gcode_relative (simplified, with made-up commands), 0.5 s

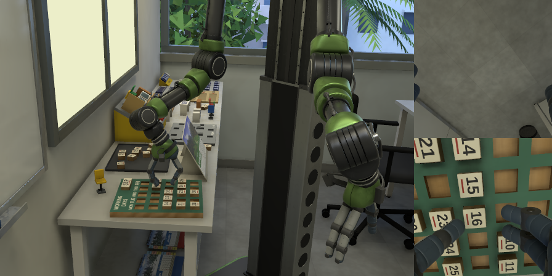R 378 -143 79, 1 0 -100, 77 -63 1, 37, tips 0 -27 145, 12 27 146, -12 27 147. L 442 594 234, 0 0 -100, -100 0 0, 126, tips 0 75 145, 12 -74 147, -12 -74 147. Base. Camera 1198 956 720, -64 -69 -33, -74 67 3

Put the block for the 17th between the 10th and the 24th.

T1 G91 G1 X-64.8 Y-122.3 Z-2.0 A-0.3 B0.0 C-1.2 S37.2
T2 G91 G1 X-0.2 Y-0.3 Z0.3
